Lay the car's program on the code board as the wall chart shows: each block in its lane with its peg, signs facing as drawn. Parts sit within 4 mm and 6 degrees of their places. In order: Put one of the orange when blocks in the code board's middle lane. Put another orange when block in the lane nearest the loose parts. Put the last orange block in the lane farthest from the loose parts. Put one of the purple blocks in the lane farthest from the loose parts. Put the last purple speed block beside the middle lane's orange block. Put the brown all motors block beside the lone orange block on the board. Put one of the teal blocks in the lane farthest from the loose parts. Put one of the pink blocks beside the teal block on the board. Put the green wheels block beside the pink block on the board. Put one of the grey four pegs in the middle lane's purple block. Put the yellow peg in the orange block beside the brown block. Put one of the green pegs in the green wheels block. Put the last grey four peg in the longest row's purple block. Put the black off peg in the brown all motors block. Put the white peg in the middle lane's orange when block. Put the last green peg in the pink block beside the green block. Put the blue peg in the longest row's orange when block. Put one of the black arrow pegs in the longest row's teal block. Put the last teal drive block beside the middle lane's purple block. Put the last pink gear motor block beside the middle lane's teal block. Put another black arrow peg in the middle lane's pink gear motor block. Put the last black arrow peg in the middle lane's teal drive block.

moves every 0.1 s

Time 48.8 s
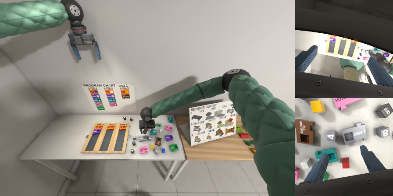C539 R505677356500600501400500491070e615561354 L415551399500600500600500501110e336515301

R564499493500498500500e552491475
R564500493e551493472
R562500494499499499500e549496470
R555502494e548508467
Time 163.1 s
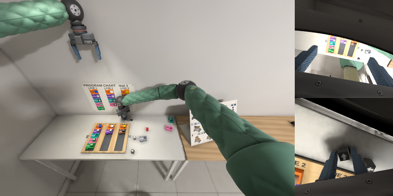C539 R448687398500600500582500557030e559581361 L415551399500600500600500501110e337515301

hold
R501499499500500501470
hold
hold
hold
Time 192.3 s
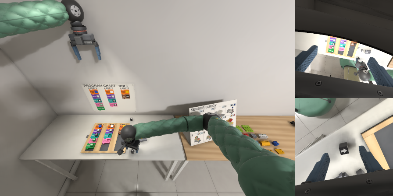C539 R476682324500600501405500532054e600625340 L415551400500600500600500501110e337515302

R501511500
R501510499
R501508499
R501505499
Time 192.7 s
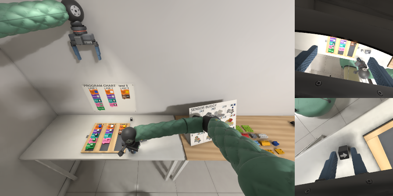C539 R476687324500600500405500532030e600627339 L415551400500600500600500501110e337515302

R501503499
hold
hold
hold
R500499499500500500470
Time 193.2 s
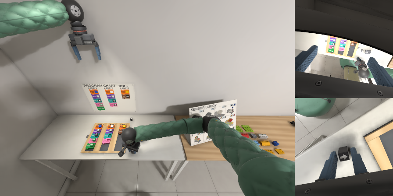C539 R476688324500600500405500532030e600628338 L415551400500600500600500501110e337515302

hold
hold
hold
R501494499
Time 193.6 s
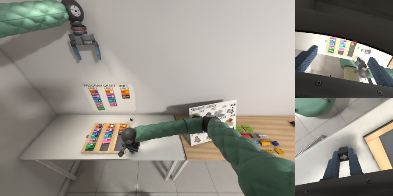C539 R476688324500600500405500532019e600628338 L415551400500600500600500501110e337515302

R501487499
R500480500500499500500
R499474500500497500500e496486510
R493474502501491500500
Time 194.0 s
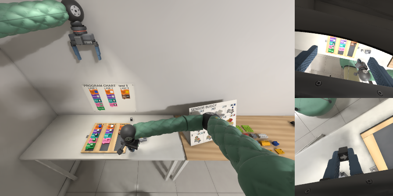C539 R475679325500600500404500528019e600624341 L415551400500600500600500501110e337515302

R485479506501483501500
R476486510501474501500
R467491513502464502500
R461495515503457503500
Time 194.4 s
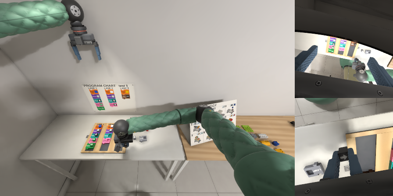C539 R463674329498600502401498484019e590616348 L415551400500600500600500501110e337515302

R460498516502455504500
R461498515501455504500e466476515
R461498515501455504500
R461498515501456504500
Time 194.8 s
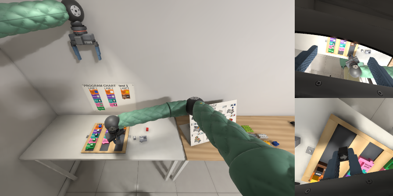C539 R445674336492600500433494426019e575605355 L415551400500600500600500501110e337514302

R461499514500456504500
R463501513499458503500
R466503512499462503500
R474505509499470503500
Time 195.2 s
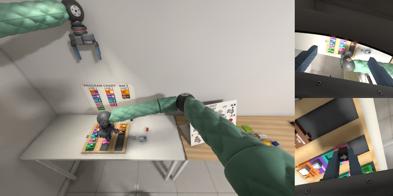C539 R430676342490599492486491401019e561600357 L415551400500600500600500501110e338514302

R484506505500480502500
R492504502500488501500
hold
R501499499
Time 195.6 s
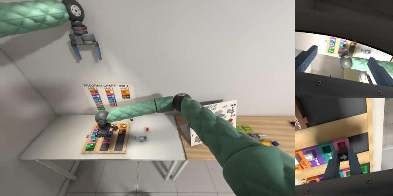C539 R427678343490599490501490400019e556600357 L416551399500600500600500501110e338514302

hold
hold
R501505499
R502511499500500499500
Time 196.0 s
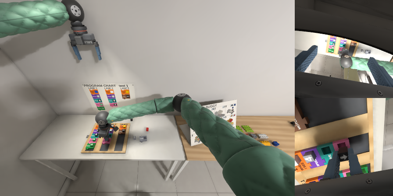C539 R427680343490599490501490400019e556600357 L415551399500600500600500501110e338514302

R502510499
R502505500
R503502501501500499500
R503502501502500498500
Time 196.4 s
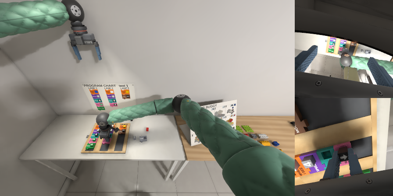C539 R427683344492599491501491400019e555602356 L416551399500600500600500501110e338514302

R501502500504500496500
R500503498506500494500
R500504498506500494500
R499503498505500496500
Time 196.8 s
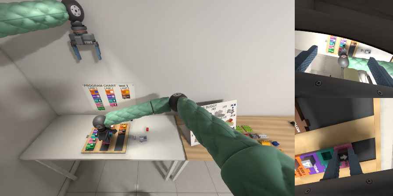C539 R427685344499600499501499400019e550599356 L415551399500600500600500501110e338514302

R500501498
hold
hold
hold
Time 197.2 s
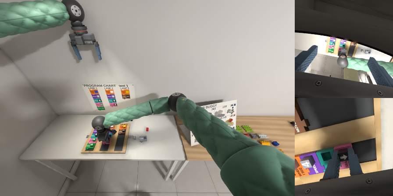C539 R427685343500600500501500400019e549599356 L416551400500600500600500501110e338514302

R501498499500500500511
hold
hold
hold
hold
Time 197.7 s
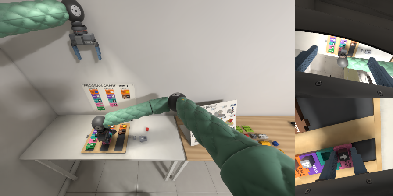C539 R427685343500600500501500400030e549599356 L416551399500600500600500501110e338514302

R501495499
R501491499
R502487501
R504485504
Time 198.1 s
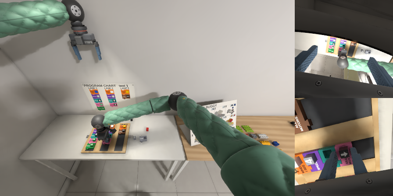C539 R427681344500600500501500400030e549597357 L416551399500600500600500501110e338514302

R511486514500499500500
R519490523500498500500
R528493536500498500500
R535495547500497500500
